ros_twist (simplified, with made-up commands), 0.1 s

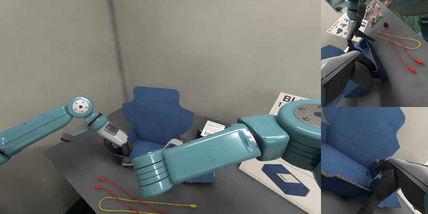R 510 4 850, 24 -9 -97, 89 -37 26, 96, tips 13 -28 116, 21 106 124, 5 109 124. L 518 203 838, 6 0 -100, 6 100 0, 15, tips 14 -28 124, 21 -56 125, 5 -58 126. Base. Head 8 31. Camera 220 12 1244, 85 11 -52, 13 -99 0

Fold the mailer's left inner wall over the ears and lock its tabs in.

right_twist: {linear: {x: 0.004, y: -0.006, z: 0.057}, angular: {x: 0.00, y: 0.00, z: 0.00}}
right_gripper: {position: 0.096}
right_thumb: {thumb_x: 0.001, thumb_y: -0.007, thumb_z: -0.010}
right_index: {index_x: 0.000, index_y: 0.000, index_z: 0.000}
right_middle: {middle_x: 0.000, middle_y: 0.000, middle_z: 0.000}
left_twist: {linear: {x: 0.000, y: 0.000, z: 0.000}, angular: {x: 0.00, y: 0.00, z: 0.00}}
left_gripper: {position: 0.000}
left_thumb: {thumb_x: 0.000, thumb_y: 0.000, thumb_z: 0.000}
left_index: {index_x: 0.000, index_y: 0.000, index_z: 0.000}
left_middle: {middle_x: 0.000, middle_y: 0.000, middle_z: 0.000}
cmd_vel: {linear: {x: 0.000, y: 0.000}, angular: {z: 0.00}}
head: {pan: 0.00, tilt: 0.00}
